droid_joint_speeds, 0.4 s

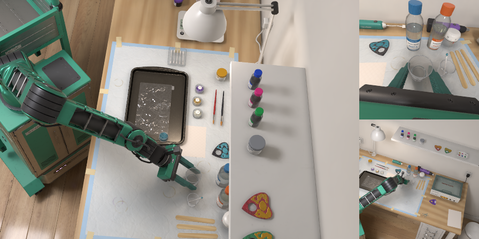R joints 11 48 42 107 11 -13 151, 975 231 778, 60 41 -68, 56 -83 0, 57. Camera 1316 -305 2385, -31 36 -88, 66 75 7

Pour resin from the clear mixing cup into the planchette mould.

[0.00, 0.00, 0.00, 0.00, 0.00, 0.00, 0.00, 0.64]
